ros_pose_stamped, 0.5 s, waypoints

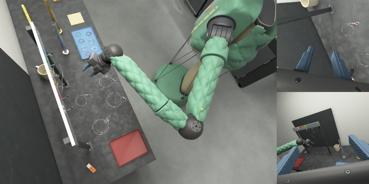R 684 -106 727, 37 93 -7, 92 -37 -12, 110. L 683 673 333, 55 36 -76, -82 3 -58, 40. Camera 407 1018 1198, -2 -37 -93, -93 -33 15
right_pose: {position: {x: 0.6838, y: -0.1056, z: 0.7269}, orientation: {x: -0.630, y: -0.374, z: -0.539, w: 0.417}}
right_gripper: {position: 0.1100}
left_pose: {position: {x: 0.6833, y: 0.6732, z: 0.3325}, orientation: {x: -0.692, y: 0.633, z: -0.086, w: 0.337}}
left_gripper: {position: 0.0402}

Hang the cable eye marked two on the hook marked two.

right_pose: {position: {x: 0.6841, y: -0.1053, z: 0.7268}, orientation: {x: -0.630, y: -0.373, z: -0.539, w: 0.417}}
left_pose: {position: {x: 0.6758, y: 0.6740, z: 0.2611}, orientation: {x: -0.388, y: 0.850, z: 0.031, w: 0.356}}
